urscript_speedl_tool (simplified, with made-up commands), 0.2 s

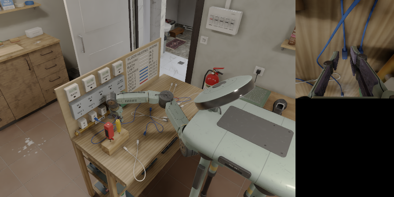R -200 1080 1129, 13 96 23, -87 0 49, 27. Base. Camera 1919, 1 62 79, 100 -1 0

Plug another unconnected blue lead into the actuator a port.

speedl(in_tool([0.012, 0.000, 0.045, 0.00, 0.00, -0.02]), a=5)
rq_move(197)
set_base([0.000, 0.000, 0.00])
